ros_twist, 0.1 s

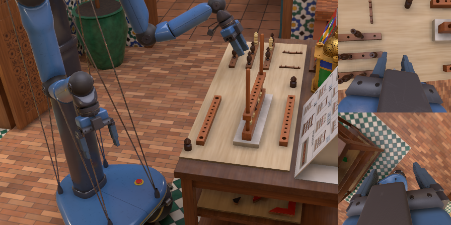R 417 -358 968, 27 -11 -96, -39 -92 0, 94. L 516 443 970, 51 5 -86, 7 -100 -2, 40. Base. Camera 1334 -1190 1890, -50 66 -55, 83 56 -8

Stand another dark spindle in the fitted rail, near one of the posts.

right_twist: {linear: {x: 0.000, y: 0.000, z: 0.000}, angular: {x: 0.00, y: 0.00, z: 0.00}}
right_gripper: {position: 0.094}
left_twist: {linear: {x: -0.071, y: 0.183, z: -0.069}, angular: {x: -0.05, y: -0.09, z: 0.65}}
left_gripper: {position: 0.040}
cmd_vel: {linear: {x: 0.000, y: 0.000}, angular: {z: 0.00}}
